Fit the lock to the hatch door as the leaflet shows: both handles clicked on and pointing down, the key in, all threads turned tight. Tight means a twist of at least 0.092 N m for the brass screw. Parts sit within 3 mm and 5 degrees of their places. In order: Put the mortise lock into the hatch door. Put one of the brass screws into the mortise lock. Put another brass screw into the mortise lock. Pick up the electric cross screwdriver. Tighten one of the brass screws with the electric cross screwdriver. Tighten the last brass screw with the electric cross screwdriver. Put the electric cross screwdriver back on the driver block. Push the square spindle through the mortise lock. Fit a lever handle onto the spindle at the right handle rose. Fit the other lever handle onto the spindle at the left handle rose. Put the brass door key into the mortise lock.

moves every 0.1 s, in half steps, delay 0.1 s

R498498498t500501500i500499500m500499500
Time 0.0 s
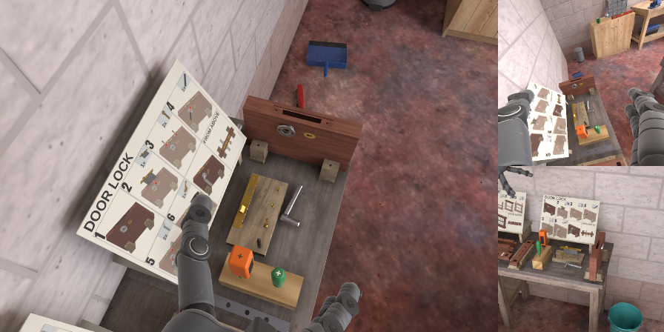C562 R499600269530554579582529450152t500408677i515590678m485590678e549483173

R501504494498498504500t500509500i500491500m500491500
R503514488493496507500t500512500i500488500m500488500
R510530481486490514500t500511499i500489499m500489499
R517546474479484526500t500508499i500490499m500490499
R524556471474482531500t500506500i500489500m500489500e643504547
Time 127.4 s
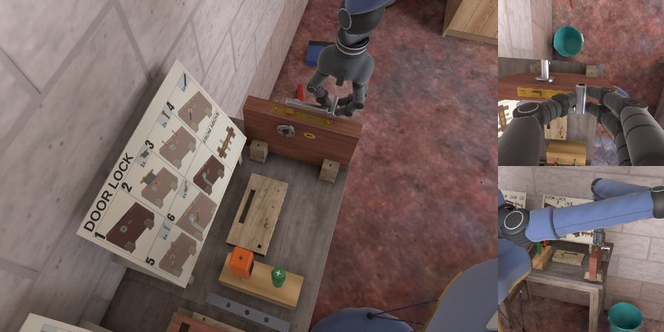C562 R542680375498600501595502468013t500482676i515517678m485518678e638567415

R520524468
R510522483
R503514492
R500506496
hold
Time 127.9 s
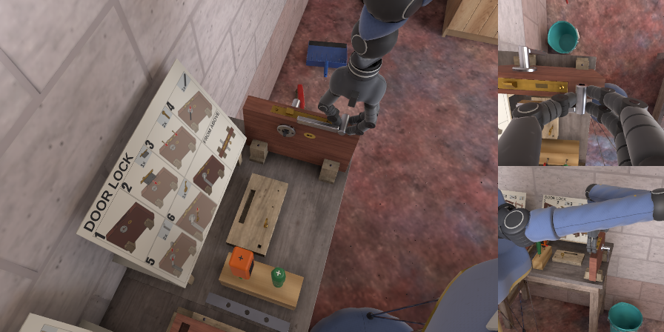C562 R545686369499600500594501467013t500482676i515517678m485518678e637570416

hold
hold
R500500496t500517493i500487495m500486495
R500502498t500515494i500489496m500488496
R498504498t500514495i500490497m500489496
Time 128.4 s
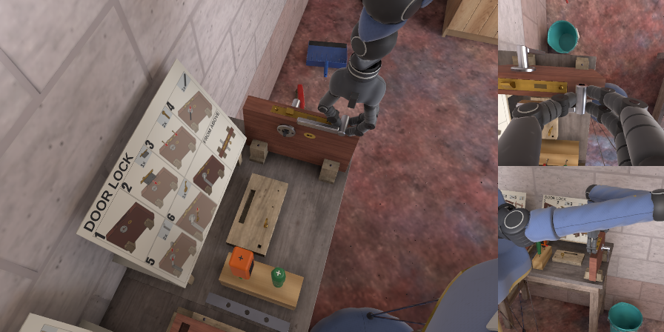C562 R546687369499600500594501467013t500482676i515517678m485518678e637571416

R498506496498500500500t500513495i500491497m500490496
R500506496t500512496m500491497
R500502498t500511496i500492497
R500500498m500492497
R500498496
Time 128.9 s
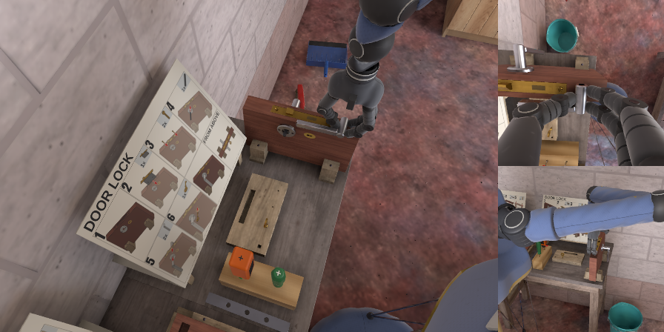C562 R545689369500600499595500467014t500481677i515518678m485518678e637572416

Rt500511496
hold
Rt500509497i500494498m500493498
Rt500507497i500496498m500495498
Rt500505498i500497499m500496499
Rt500504498i500497499m500497499
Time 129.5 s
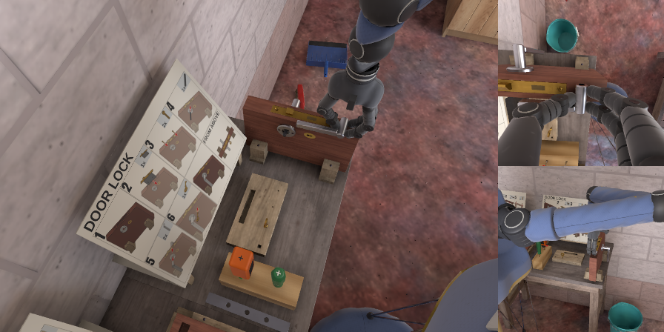C562 R545689369500600499595500467015t500481677i515518678m485518678e637572416

Rt500504499i500498500m500498499
Rt500504499i500499500
Rt500503499
Rm500499500
hold
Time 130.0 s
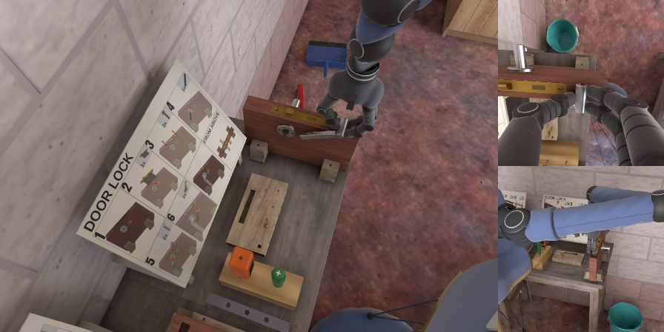C562 R545688369500600499594500467015t500480677i515518678m485517677e637572416

hold
Rt500502499i500499500
hold
Rm500499500
Rm500500501
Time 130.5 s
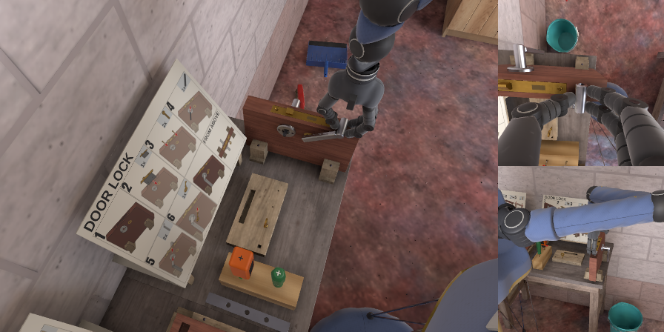C562 R545688369500600499594500467016t500480677i515518678m485518678e637572416

hold
Rm500499500
Rm500499499
hold
hold
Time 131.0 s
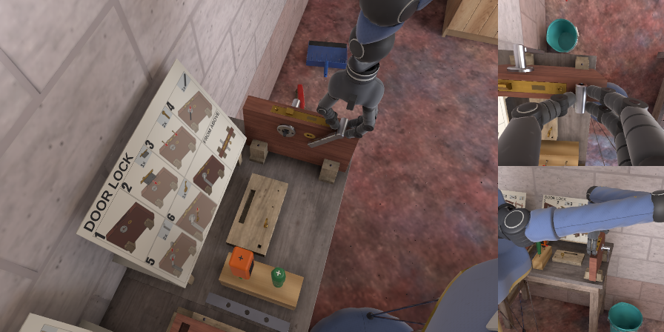C562 R545688369500600499594500467016t500480677i515518678m485518678e637572416

hold
Rt500501500i500499500
Rt500499500i500499500m500500501
Rt500498500i500502500m500502500
Rt500497500i500503500m500503500
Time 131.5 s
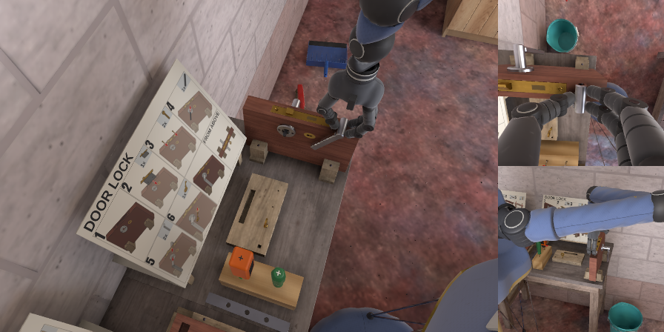C562 R545688369500600499594500467017t500478677i515518678m485519678e637572416

Rt500497500i500504500m500504500
Ri500503500m500503500
hold
hold
Rt500500499
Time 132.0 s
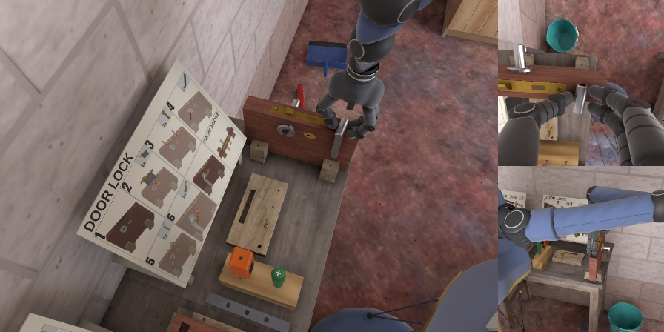C562 R545688369500600499594500467025t500475677i515522678m485523678e637572416

Rt500501499
hold
R499498494
R497496492
R497496490
R497496490
hold
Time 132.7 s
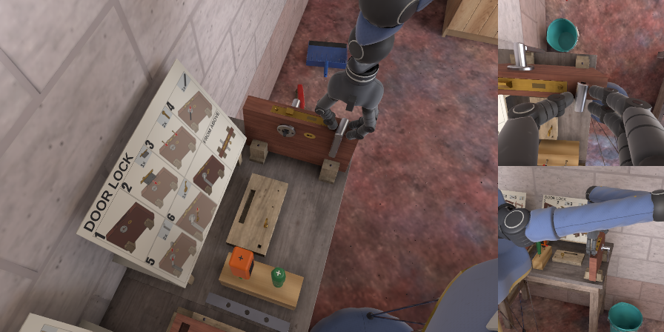C562 R545688368500600499594500467024t500476676i515522678m485523678e636571416

R499498494
Rt500504500i500495500m500495500
Rt500505500
Rt500505500i500495500m500495500
Rt500500501i500499500m500495500
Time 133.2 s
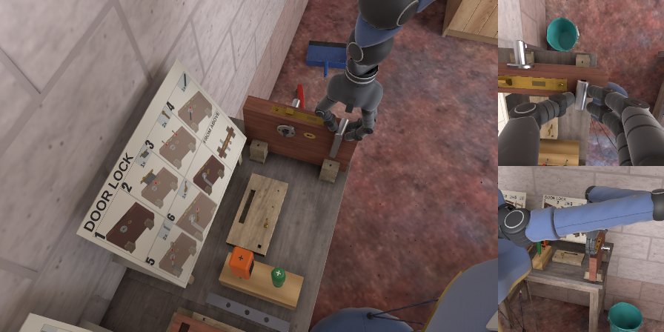C562 R545688367500600499594500467017t500479677i515519679m485519678e635571416

Rt500499500m500495500
Rt500502499i500498499m500499499
Rt500514495i500490497m500493497
Rt500525489i500482493m500485493
Rt500531484i500476489m500478489
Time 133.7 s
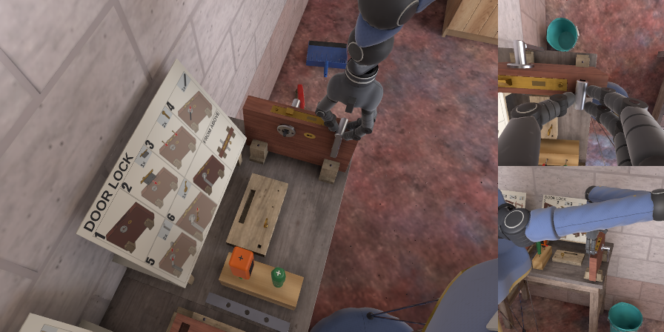C562 R545688367500600499594500467013t500481676i515518678m485516678e635571416

Rt500529485m500477489
Ri500476489
Rm500477490
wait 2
R501494494
R497490492
R492486481
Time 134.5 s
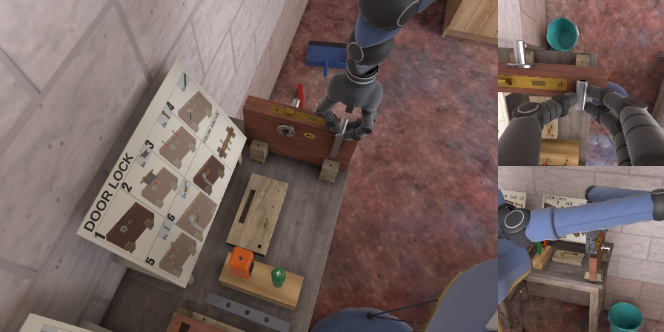C562 R545688367500600499594500467012t500482676i515517678m485516678e635571416

R483486472e474484499
R465490472e454480501
R446494480
R428504492500498500500
R419512501500496500500
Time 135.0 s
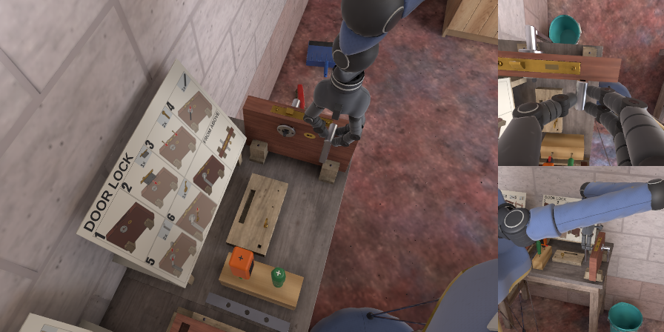C562 R535686362500600499595500467012t500482676i515517678m485516678e623566416

R413520502500496500500e416500498
R414528498500496500500e412504496
R422532493e422514497
R434536492500498502500e438522499
R454536495
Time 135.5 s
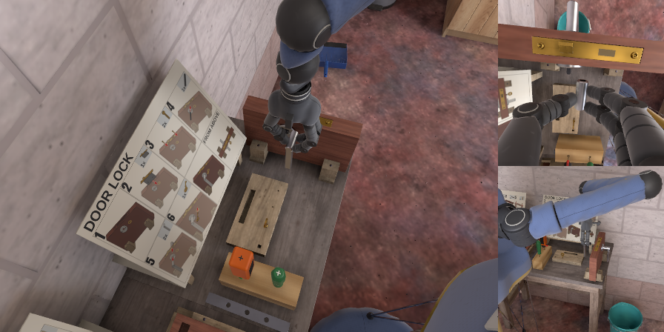C562 R511696362502600499596498471012t500482676i515517678m485516678e593567415

R474532499
R490522499
R498512500
hold
R502498496502500502500
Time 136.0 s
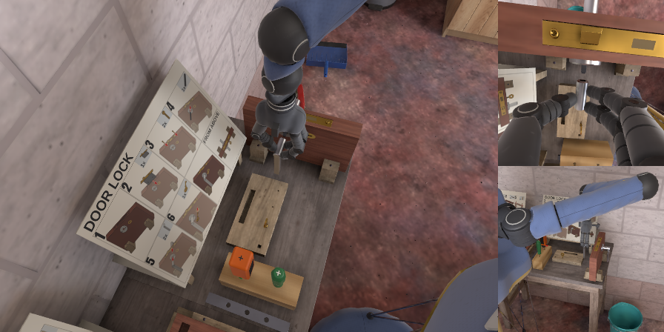C562 R507702362501600499596499471012t500482676i515517678m485516678e589571415

R500496496
hold
hold
hold
R502498500
R502498502498500498500
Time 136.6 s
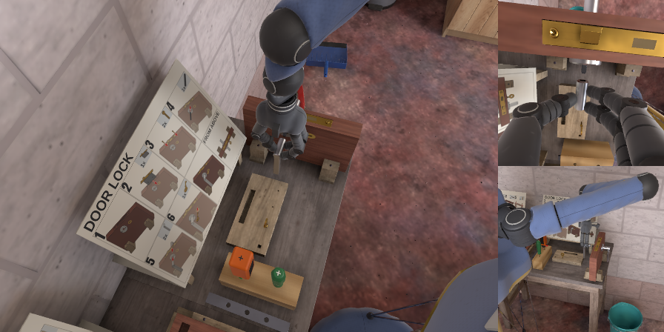C562 R507702362500600499596500471012t500482676i515517678m485516678e590571415

R502498504
R501498506
R503498506500498498500
R503496506
R503496506
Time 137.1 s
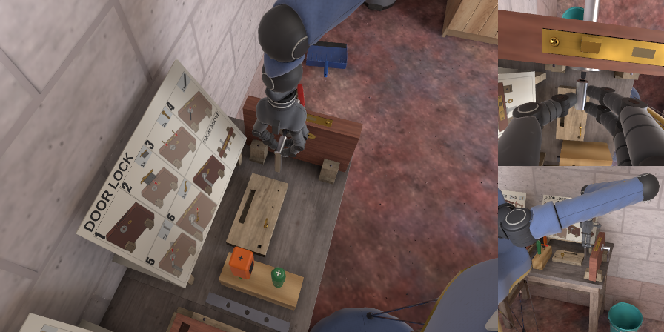C562 R508702365502600498596498472012t500482676i515517678m485516678e591571416

R503498508
R503498508
R505496507
R505496505
R504496504
